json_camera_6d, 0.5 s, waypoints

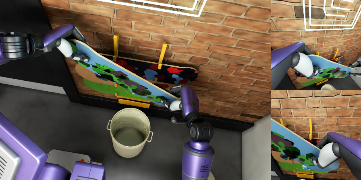R 173 36 1412, -56 -3 83, 37 -90 21, 5, tips 28 56 217, 37 86 218, 7 88 217, -22 89 213, -48 120 191. L -228 -172 1171, 56 42 71, -21 90 -38, 4, tips 25 -59 216, 37 -88 219, 7 -91 218, -21 -96 211, -48 -112 190. Camera 2493, 5 -39 -92
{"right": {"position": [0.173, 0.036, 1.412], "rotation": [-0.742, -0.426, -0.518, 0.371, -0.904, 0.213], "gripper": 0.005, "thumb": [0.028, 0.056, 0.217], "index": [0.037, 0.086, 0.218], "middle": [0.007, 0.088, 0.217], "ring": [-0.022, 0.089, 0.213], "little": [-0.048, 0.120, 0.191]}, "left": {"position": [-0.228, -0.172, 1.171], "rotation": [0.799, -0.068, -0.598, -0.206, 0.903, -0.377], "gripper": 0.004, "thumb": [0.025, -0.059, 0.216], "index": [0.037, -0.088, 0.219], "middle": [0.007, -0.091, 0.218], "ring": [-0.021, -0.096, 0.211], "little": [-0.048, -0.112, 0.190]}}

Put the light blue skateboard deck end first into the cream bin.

{"right": {"position": [0.128, 0.106, 1.506], "rotation": [-0.627, -0.474, -0.618, 0.387, -0.878, 0.281], "gripper": 0.000, "thumb": [0.030, 0.085, 0.208], "index": [0.035, 0.068, 0.209], "middle": [0.008, 0.083, 0.214], "ring": [-0.021, 0.085, 0.211], "little": [-0.048, 0.119, 0.191]}, "left": {"position": [-0.157, -0.143, 1.160], "rotation": [0.777, -0.041, -0.628, -0.267, 0.883, -0.387], "gripper": 0.000, "thumb": [0.033, -0.088, 0.206], "index": [0.035, -0.069, 0.211], "middle": [0.008, -0.082, 0.213], "ring": [-0.021, -0.095, 0.211], "little": [-0.048, -0.112, 0.190]}}
